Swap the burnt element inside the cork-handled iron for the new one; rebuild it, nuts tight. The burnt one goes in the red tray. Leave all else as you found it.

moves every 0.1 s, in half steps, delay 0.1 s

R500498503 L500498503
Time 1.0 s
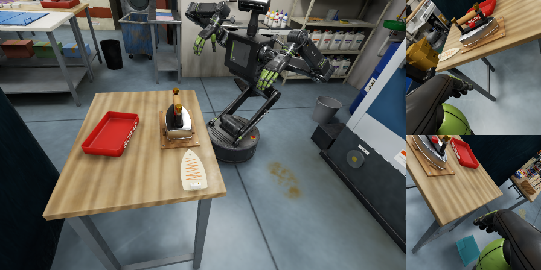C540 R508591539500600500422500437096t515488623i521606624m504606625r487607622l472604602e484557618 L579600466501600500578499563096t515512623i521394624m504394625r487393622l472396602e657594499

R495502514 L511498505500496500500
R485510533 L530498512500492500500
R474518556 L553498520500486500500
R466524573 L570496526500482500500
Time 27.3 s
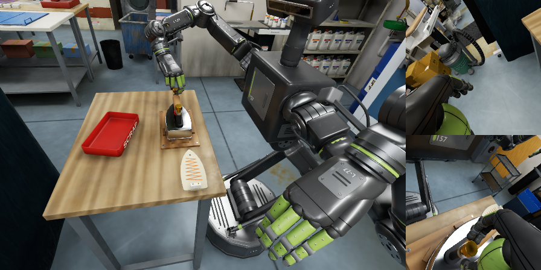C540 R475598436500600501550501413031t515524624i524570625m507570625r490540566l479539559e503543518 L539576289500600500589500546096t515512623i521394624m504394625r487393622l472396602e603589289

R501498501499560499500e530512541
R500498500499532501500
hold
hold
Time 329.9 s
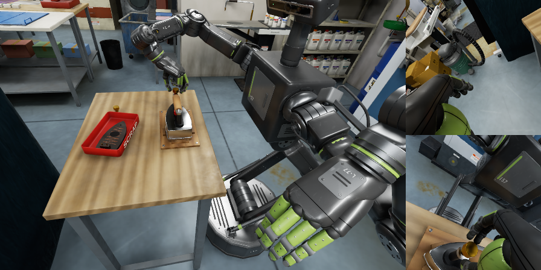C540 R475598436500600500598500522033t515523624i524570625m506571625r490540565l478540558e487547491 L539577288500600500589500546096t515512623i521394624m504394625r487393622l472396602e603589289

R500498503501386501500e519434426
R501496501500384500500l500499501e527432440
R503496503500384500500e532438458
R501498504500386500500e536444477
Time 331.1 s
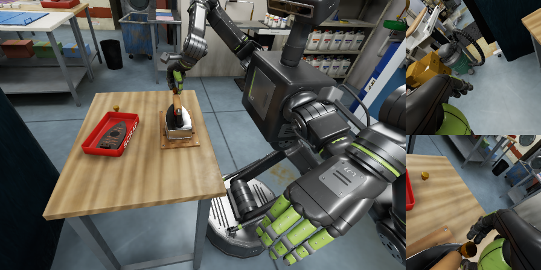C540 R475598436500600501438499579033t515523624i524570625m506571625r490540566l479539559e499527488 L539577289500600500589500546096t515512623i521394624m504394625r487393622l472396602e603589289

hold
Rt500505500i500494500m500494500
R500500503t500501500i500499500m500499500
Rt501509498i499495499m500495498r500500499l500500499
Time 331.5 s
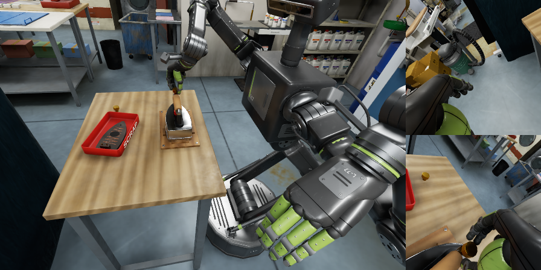C540 R475598436500600501439499579027t515526624i524567625m506568626r490540566l479539559e499527488 L539577289500600500589500546096t515512623i521394624m504394625r487393622l472396602e603589289

R499500501t500503500i500495500m500495500r500499500l501500500
Ri500496500m500496500r500500501
Rt500496501i500501500m500496501l500500501
Rt501505499i500498499m500498499r500500499l500501500
Rt501515496i499493498m500494497r500500497l500500498
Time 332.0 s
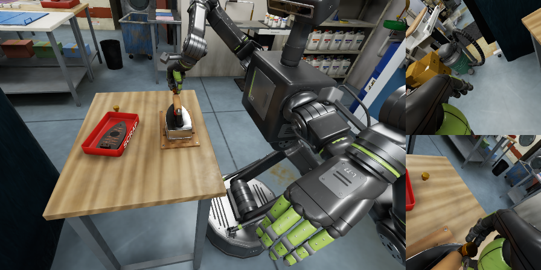C540 R475598436500600501439499579023t515526624i523565625m506563626r490540567l479539560e498527488 L539577289500600500589500546096t515512623i521394624m504394625r487393622l472396602e603589289

Rt501516496i499492498m500494497l501500497
Rt501512497i499494499m500495498r500500497l501500497
Rt501514496i499493498m500494497r500500497l501501497
Rr500500497
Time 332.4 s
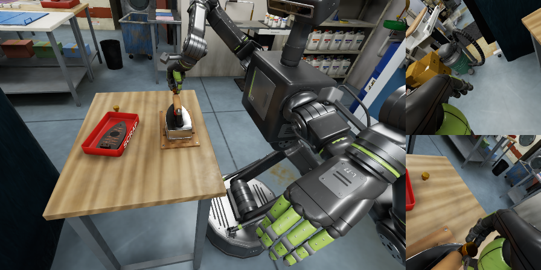C540 R475598436500600501439499579019t515529624i523563625m506563625r490540563l479539556e498527488 L539577289500600500589500546096t515512623i521394624m504394625r487393622l472396602e603589289

R500498503500506500500t501517495i499491497m500492497r500500497l500500498
R500498503500526500500r500500497l500500498
R500498503500550500500
R500498503500578500500t502517495r500501498l500501498e494498455
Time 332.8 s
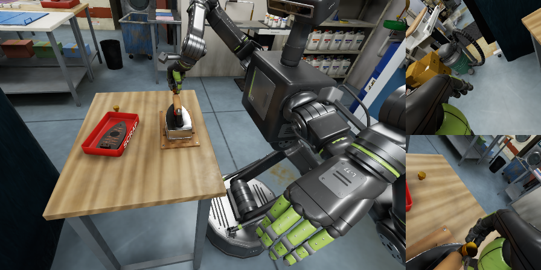C540 R475598436500600501450499587019t515529624i524562625m507563625r490540559l479540553e498527485 L539577289500600500589500546096t515512623i521394624m504394625r487393622l472396602e603589289

R500498503500602500500
R500498503500612500500t503518495m499491497r500501498
R500500503500614500500t503520493i498490497m499490496l500501499e487512473
R500500503500614500500t504523492i498489496m499488495r499501499
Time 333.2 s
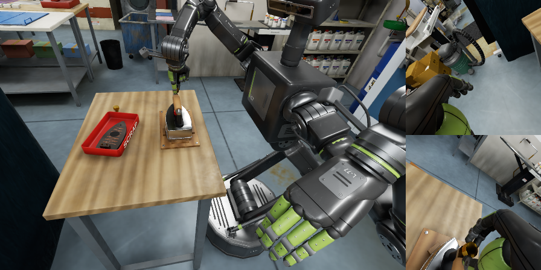C540 R475598436500600500523500597018t514529624i524562625m506563625r491541557l479541552e495529477 L539577288500600500589500546096t515512623i521394624m504394625r487393622l472396602e603589289

R500498503500614500500
R500498503500614500500r499502499e498508520
R500500503500614500500e498512540
R500500503499612501500e493528571
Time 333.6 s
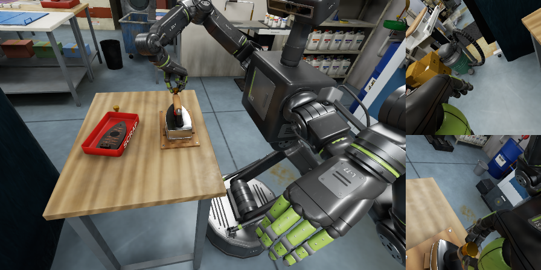C540 R475598436500600501589499546018t515530624i524562625m506563625r490542556l478542551e494532481 L539577289500600500589500546096t515512623i521394624m504394625r487393622l472396602e603589289

R500500503499612501500e496538593
R500500503500602500500e503540595
R500500503500588500500e510536585
R500500503500580500500e520526577
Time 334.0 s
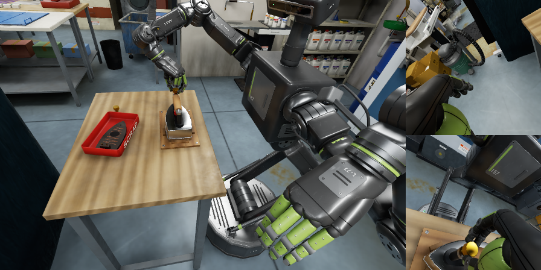C540 R475598436501600501595500469018t515530624i524562625m506563625r490543556l478542551e494539500 L539576289500600500589500546096t515512623i521394624m504394625r487393622l472396602e603589289

R500500503499576501500
R500500503499570501500e531512563
R500500503500568500500
R500500503500566500500e532512553
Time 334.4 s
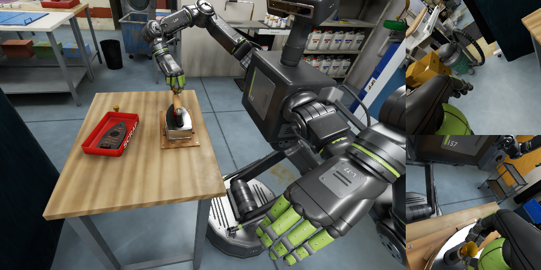C540 R475598436500600500565500424018t514530624i524562625m506563625r490543556l478542551e500542513 L539577289500600500589500546096t515512623i521394624m504394625r487393622l472396602e603589289

R500500503501564501500
R500500503500560500500t506522492i497488496e532506542
R500500503500554500500e526512536
R500498503500532500500
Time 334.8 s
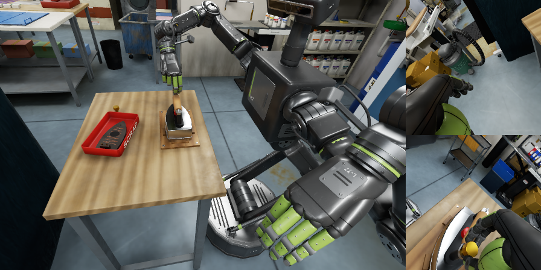C540 R475598436500600500523500403017t514530624i524562625m506563625r490543556l478542551e507544523 L539576288500600500589500546096t515512623i521394624m504394625r487393622l472396602e603589289

hold
R499500501500502500500
hold
hold
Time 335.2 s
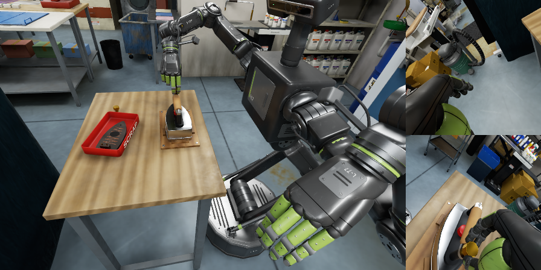C540 R475598436500600500514500401018t514530624i524562625m506563625r490543556l478542551e508544523 L539577289500600500589500546096t515512623i521394624m504394625r487393622l472396602e603589289

R499500501500498500500t505517495i498491497m500491497
R499500501500494500500t502506499i499497499m500497499
R499500501500482500500t500499500i500501500m500501500
R500500503500468500500t500497500i500503500m500503500
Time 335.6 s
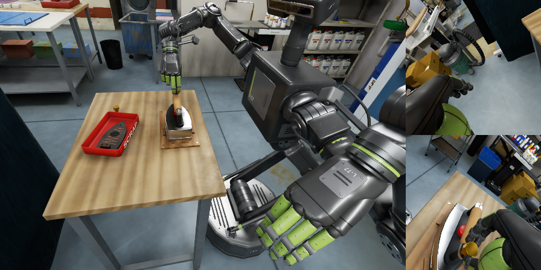C540 R475598436500600500518500402019t514529624i524563625m506563625r490543556l478542551e506544522 L539576289500600500589500546096t515512623i521394624m504394625r487393622l472396602e603589289

R500500503500450500500t500496500i500505500m500505500
R499500501500432500500t500495500i500506500m500506500r500498504l500499502
R499498501500414500500r500499504l501498505
R500498500500404500500t501498500m500502500r500498507l500499504
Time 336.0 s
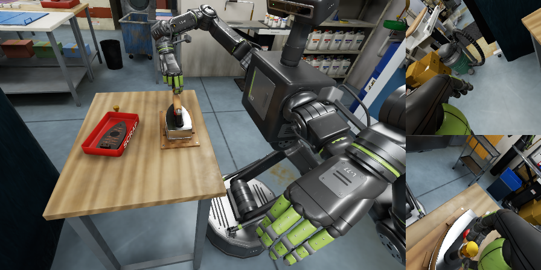C540 R475598436500600500557500418030t514524624i524569625m506570625r490541558l478541552e498547514 L539576289500600500589500546096t515512623i521394624m504394625r487393622l472396602e603589289

R500498500500416500500
R500498500500438500500r500499505l500500502
R500498503500466500500r500500502
R501500504500488500500r500500502
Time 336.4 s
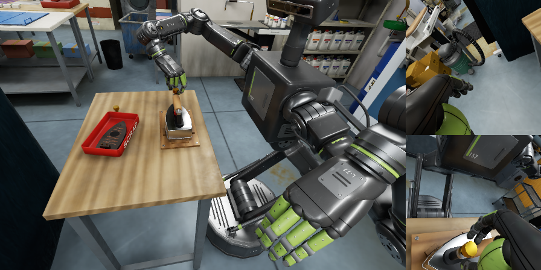C540 R475598436500600500592500461032t515523624i524570625m506571625r490540565l478540557e491549504 L539577288500600500589500546096t515512623i521394624m504394625r487393622l472396602e603589289

Rl500500502
hold
Rt500505500i500495500m500494500l501499502
Rt500501500i500499500m500499500
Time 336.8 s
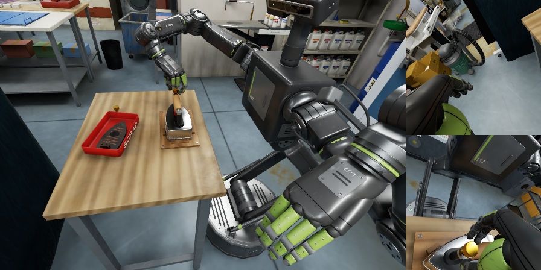C540 R475598436500600500593500463032t515523624i524570625m506570625r490540566l478540559e491549503 L539576289500600500589500546096t515512623i521394624m504394625r487393622l472396602e603589289

Rt501509498i499497499m500496498r500500498l501500499
Rt500503500i500496500m500495500r501500500l501500500
Ri500497501m500496501l500500501
Rt500496501i500498501m500497501r500500501l500500501
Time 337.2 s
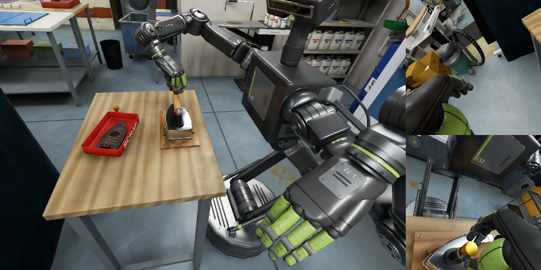C540 R475598436500600500593500463022t515528624i524566625m506565625r490540566l479539559e491549503 L539577289500600500589500546096t515512623i521394624m504394625r487393622l472396602e603589289

Ri500495500m500502500
Rt500505499i500497499m500496498
Rt501515496i499494498m500492497r500500497l500500497
Rt502523493i498490496m500489495
Rt501515496i499492498m500492497r500500497l501500497
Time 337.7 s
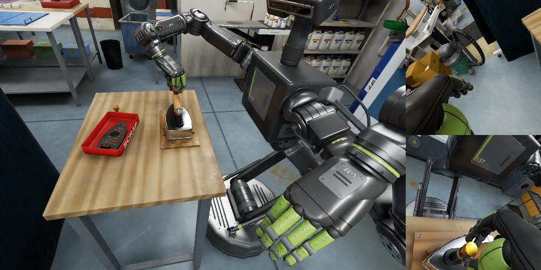C540 R475598436500600500593500463019t515529624i524563625m506563625r490540564l479539558e491549503 L539577289500600500589500546096t515512623i521394624m504394625r487393622l472396602e603589289

Ri499493498r500500497l501501498
Rr500500497l501501498
R500498503500502500500r500500497l500500498
R500498503500508500500r500500497l500500498
